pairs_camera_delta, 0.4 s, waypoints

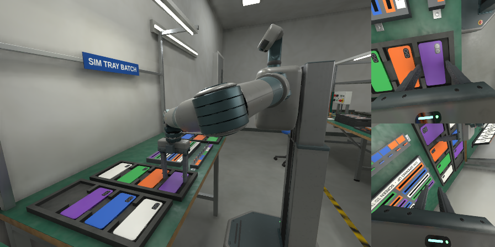R -36 25 959, -63 76 -14, -66 -63 -41, 30. L -47 231 715, 2 98 19, 93 5 -36, 84. Base. Camera 1193, -2 -98 -19

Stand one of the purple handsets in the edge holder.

R: position x=+0 y=+0 z=+0 rotation rx=+0.3 ry=-0.2 rz=-0.2 | L: position x=+1 y=+14 z=+2 | base forward=+0 left=-1 turn_left=+0.0
